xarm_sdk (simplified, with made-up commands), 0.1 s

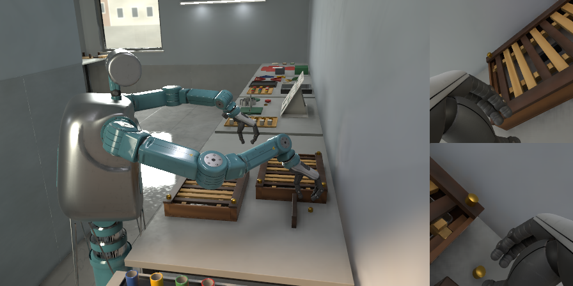R 706 -347 64, 0 0 -100, 88 -48 0, 28, tips 15 26 124, 23 68 126, 6 68 126. L 661 98 139, 1 1 -100, -97 26 0, 27, tips 15 -26 124, 24 -68 125, 6 -68 125. Base. Camera 49 -1386 686, 28 90 -33, 95 -30 -4
right.set_servo_cartesian([705.5, -346.7, 64.2, -179.8, -0.1, 61.1])
right.set_gripper_position(245)
right.move_thumb(15.0, 25.6, 123.9)
right.move_index(23.4, 68.1, 125.8)
right.move_middle(6.4, 68.5, 125.5)
left.set_servo_cartesian([660.7, 98.0, 139.4, -179.8, 0.5, -104.8])
left.set_gripper_position(236)
left.move_thumb(14.7, -26.0, 124.3)
left.move_index(23.9, -67.5, 125.5)
left.move_middle(6.4, -67.8, 125.2)
base.move(0.0, 0.0, 0.0)

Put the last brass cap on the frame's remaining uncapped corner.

right.set_servo_cartesian([706.9, -347.3, 63.1, -180.2, -0.1, 61.1])
right.set_gripper_position(246)
right.move_thumb(15.1, 25.4, 123.9)
right.move_index(23.4, 68.0, 125.8)
right.move_middle(6.3, 68.6, 125.4)
left.set_servo_cartesian([660.6, 97.9, 139.4, -179.8, 0.5, -104.8])
left.set_gripper_position(231)
left.move_thumb(15.0, -26.6, 124.3)
left.move_index(23.9, -67.1, 125.4)
left.move_middle(6.3, -67.1, 125.2)
base.move(-0.1, 0.2, 0.0)
